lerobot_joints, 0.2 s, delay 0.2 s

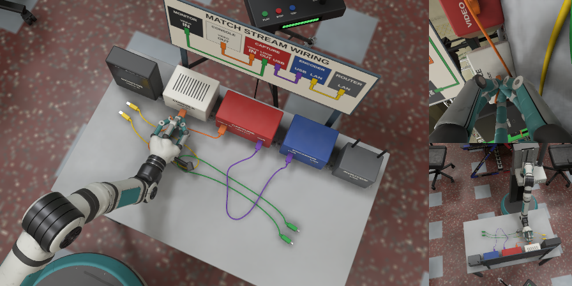R joints 15 57 101 161 59 77, 796 -120 49, 99 4 -17, -9 94 -34, 2, tips 0 -11 145, 7 -3 143, 6 5 143, -2 8 143, -9 -5 144. Torso joints 664. Base. Camera 398 -438 1403, 27 13 -95, 43 -90 0
{"j1.pos": 14.7, "j2.pos": 57.0, "j3.pos": 100.9, "j4.pos": 160.6, "j5.pos": 59.1, "j6.pos": 77.2, "grip.pos": 1, "thumb_x.pos": 0.0, "thumb_y.pos": -11.2, "thumb_z.pos": 144.7, "index_x.pos": 7.2, "index_y.pos": -3.4, "index_z.pos": 142.9, "middle_x.pos": 5.9, "middle_y.pos": 5.0, "middle_z.pos": 143.2, "ring_x.pos": -2.3, "ring_y.pos": 8.1, "ring_z.pos": 142.9, "little_x.pos": -8.7, "little_y.pos": -4.6, "little_z.pos": 144.0, "t1.pos": 664.1, "forward.pos": 0.0, "left.pos": 0.0, "turn_left.pos": 0.0}

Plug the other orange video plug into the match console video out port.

{"j1.pos": 14.2, "j2.pos": 57.7, "j3.pos": 98.8, "j4.pos": 160.6, "j5.pos": 57.4, "j6.pos": 77.9, "grip.pos": 7, "thumb_x.pos": 0.0, "thumb_y.pos": 7.8, "thumb_z.pos": 131.7, "index_x.pos": -15.7, "index_y.pos": 4.8, "index_z.pos": 123.9, "middle_x.pos": -10.5, "middle_y.pos": -14.5, "middle_z.pos": 123.4, "ring_x.pos": 9.3, "ring_y.pos": -13.8, "ring_z.pos": 124.1, "little_x.pos": 16.2, "little_y.pos": 5.4, "little_z.pos": 123.1, "t1.pos": 663.8, "forward.pos": 0.1, "left.pos": 0.1, "turn_left.pos": 0.0}
